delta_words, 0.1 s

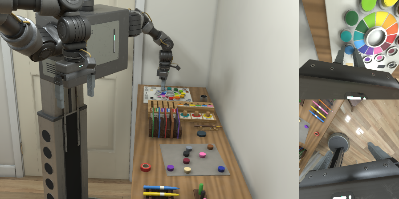R -199 427 990, 0 100 0, -59 0 -81, 110. L 127 804 2094, 0 100 0, -15 0 -99, 26. Base. Camera 833, 2 39 92, 100 -5 0

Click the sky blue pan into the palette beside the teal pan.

R right 0 L up 1 tipaway 0 close 26 B500500500
